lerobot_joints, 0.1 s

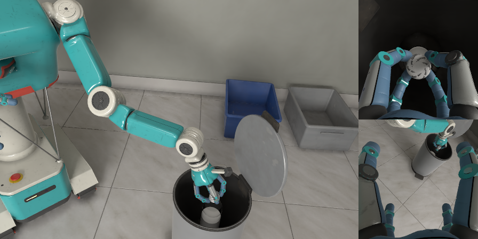R joints 60 31 -20 143 62 -85 119, 410 -23 645, 24 81 -53, 86 -43 -27, 126, tips 0 -73 123, 72 0 123, 0 72 123, -72 0 123. L joints 77 5 65 50 -36 -59 127, 728 418 330, 42 18 -89, 85 -42 31, 28, tips 0 22 123, 21 0 123, 0 -20 123, -21 0 123. Torso joints 40. Camera 1084 -46 1078, -60 51 -61, 63 78 3
{"right_j1.pos": 59.5, "right_j2.pos": 31.5, "right_j3.pos": -19.7, "right_j4.pos": 142.9, "right_j5.pos": 61.6, "right_j6.pos": -84.7, "right_j7.pos": 119.3, "right_grip.pos": 100, "right_thumb_x.pos": 0.0, "right_thumb_y.pos": -72.5, "right_thumb_z.pos": 123.2, "right_index_x.pos": 72.4, "right_index_y.pos": 0.0, "right_index_z.pos": 123.3, "right_middle_x.pos": 0.0, "right_middle_y.pos": 72.4, "right_middle_z.pos": 123.3, "right_ring_x.pos": -72.4, "right_ring_y.pos": 0.0, "right_ring_z.pos": 123.3, "left_j1.pos": 77.0, "left_j2.pos": 5.2, "left_j3.pos": 65.5, "left_j4.pos": 49.8, "left_j5.pos": -35.9, "left_j6.pos": -58.6, "left_j7.pos": 127.1, "left_grip.pos": 22, "left_thumb_x.pos": 0.0, "left_thumb_y.pos": 21.6, "left_thumb_z.pos": 122.9, "left_index_x.pos": 21.1, "left_index_y.pos": 0.0, "left_index_z.pos": 122.9, "left_middle_x.pos": 0.0, "left_middle_y.pos": -19.8, "left_middle_z.pos": 123.1, "left_ring_x.pos": -20.8, "left_ring_y.pos": 0.0, "left_ring_z.pos": 122.6, "t1.pos": 40.2}

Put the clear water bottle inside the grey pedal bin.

{"right_j1.pos": 59.4, "right_j2.pos": 31.5, "right_j3.pos": -19.7, "right_j4.pos": 142.9, "right_j5.pos": 61.6, "right_j6.pos": -84.7, "right_j7.pos": 119.3, "right_grip.pos": 100, "right_thumb_x.pos": 0.0, "right_thumb_y.pos": -72.5, "right_thumb_z.pos": 123.2, "right_index_x.pos": 72.3, "right_index_y.pos": 0.0, "right_index_z.pos": 123.3, "right_middle_x.pos": 0.0, "right_middle_y.pos": 72.3, "right_middle_z.pos": 123.3, "right_ring_x.pos": -72.3, "right_ring_y.pos": 0.0, "right_ring_z.pos": 123.3, "left_j1.pos": 76.0, "left_j2.pos": 8.4, "left_j3.pos": 65.4, "left_j4.pos": 40.1, "left_j5.pos": -36.5, "left_j6.pos": -51.5, "left_j7.pos": 130.7, "left_grip.pos": 10, "left_thumb_x.pos": 0.0, "left_thumb_y.pos": 4.9, "left_thumb_z.pos": 115.0, "left_index_x.pos": -2.7, "left_index_y.pos": -1.0, "left_index_z.pos": 110.0, "left_middle_x.pos": -1.0, "left_middle_y.pos": 5.2, "left_middle_z.pos": 109.1, "left_ring_x.pos": 3.2, "left_ring_y.pos": -1.0, "left_ring_z.pos": 109.6, "t1.pos": 40.4}
